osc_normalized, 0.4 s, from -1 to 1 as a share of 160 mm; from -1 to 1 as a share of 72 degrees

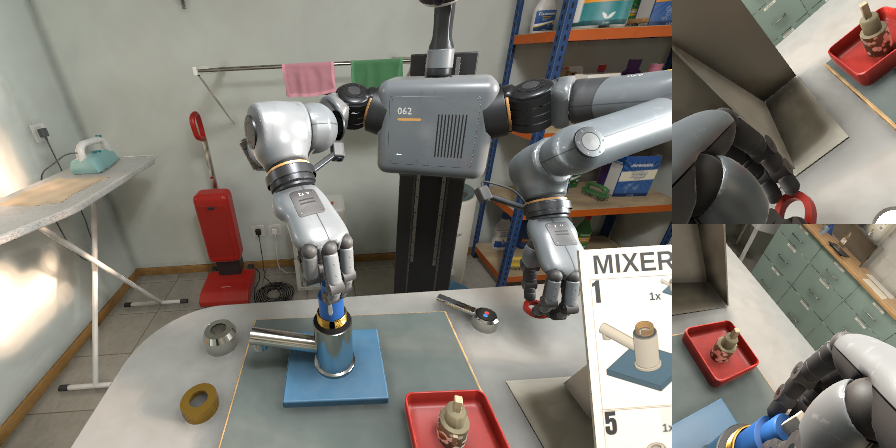R 668 -67 181, 3 4 -100, 69 72 5, 15, tips 17 28 123, 25 60 125, 6 60 124, -14 42 56. L 500 223 86, -1 0 -100, -92 -39 0, 19, tips 17 -27 123, 25 -61 123, 6 -65 124, -13 -42 57. Base. Camera 985 70 453, -82 -33 -46, -35 94 -4

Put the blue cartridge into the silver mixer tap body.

[0.000, -0.001, -0.101, 0.000, 0.000, 0.000, 0.99, 0.000, 0.000, 0.000, 0.000, 0.000, 0.000, 0.000, 0.000, 0.000, 0.000, 0.000, 0.000, 0.000, 0.000, 0.000, 0.000, 0.000, 0.000, 0.90, 0.000, 0.000, 0.000, 0.000, 0.000, 0.000, 0.000, 0.000, 0.000, 0.000, 0.000, 0.000, 0.000, 0.000, 0.000]
